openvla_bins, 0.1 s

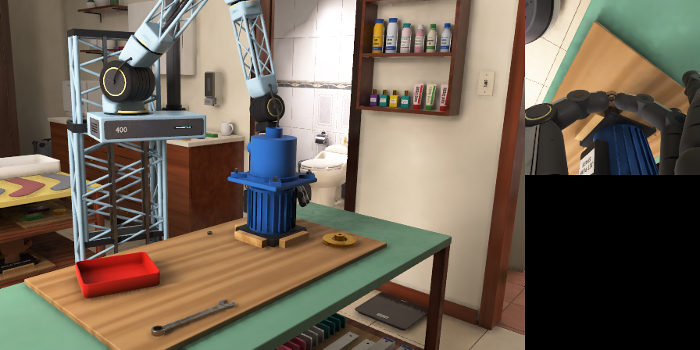R 29 78 1454, 5 100 3, 98 -5 -19, 5, tips 0 -16 158, 30 99 174, 0 12 161, -30 96 176. Base. Camera 1240, 2 -98 -21

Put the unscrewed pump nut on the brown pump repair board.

128 136 131 128 130 129 0 128 128 128 128 128 128 128 128 128 128 129 127 128 128 128
